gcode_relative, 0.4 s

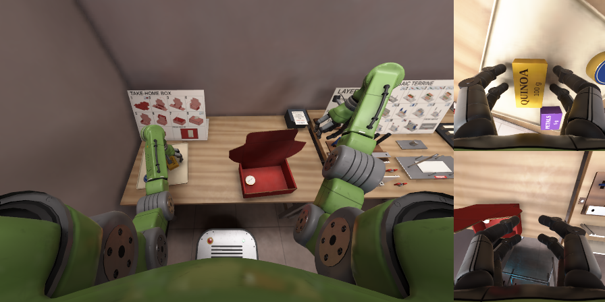R 522 -417 271, -1 17 -98, 8 -98 -18, 30, tips 18 -23 147, 18 23 147, -18 23 147, -18 -23 147. L 507 313 30, 0 0 -100, -55 84 0, 77, tips 18 46 146, 18 -46 147, -18 -46 146, -18 46 147. Base. Head 0 57. Camera 103 -1 786, 54 0 -84, 0 -100 0

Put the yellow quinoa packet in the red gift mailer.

T2 G91 G1 X0.0 Y0.0 Z0.0 A0.0 B0.0 C0.0 S63.8
T2 M100 (thumb) 0.0 -7.9 0.0
T2 M100 (index) 0.0 7.3 0.0
T2 M100 (middle) 0.0 7.3 0.0
T2 M100 (ring) 0.0 -7.3 0.0
